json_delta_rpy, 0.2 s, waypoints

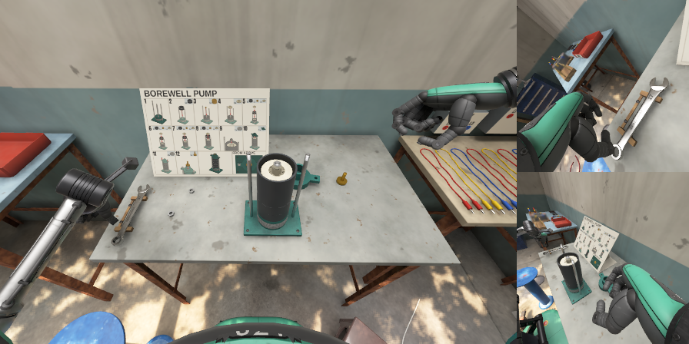R 405 -289 312, -31 45 -84, 82 57 1, 11, tips 18 28 106, 18 65 108, 7 43 74, -10 40 66, -22 40 59. L 373 417 73, -5 6 -100, -41 -91 -3, 16, tips 17 -25 107, 17 -69 108, 6 -43 74, -10 -40 66, -21 -39 60. Base. Head 0 45. Camera 100 0 555, 68 0 -74, 0 -100 0

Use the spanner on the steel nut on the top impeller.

{"right": {"position": {"x": -1.0, "y": 0.1, "z": 0.5}, "rotation": {"roll": -0.1, "pitch": 0.0, "yaw": 0.1}, "thumb": {"thumb_x": 0.3, "thumb_y": 0.3, "thumb_z": 0.2}, "middle": {"middle_x": 0.0, "middle_y": 0.0, "middle_z": 0.1}, "ring": {"ring_x": -0.1, "ring_y": 0.2, "ring_z": -0.4}, "little": {"little_x": 0.4, "little_y": 0.0, "little_z": -0.7}}, "left": {"position": {"x": 18.5, "y": -11.0, "z": -15.3}, "rotation": {"roll": 0.3, "pitch": -2.0, "yaw": 10.0}, "thumb": {"thumb_x": 0.0, "thumb_y": -0.1, "thumb_z": 0.0}, "index": {"index_x": 0.1, "index_y": -0.3, "index_z": -0.2}, "middle": {"middle_x": 0.0, "middle_y": -0.1, "middle_z": 0.1}, "little": {"little_x": 0.2, "little_y": 0.0, "little_z": 0.2}}, "base": {"forward": -0.1, "left": 0.2, "turn_left": 0.0}, "head": {"pan": -0.1, "tilt": -0.1}}
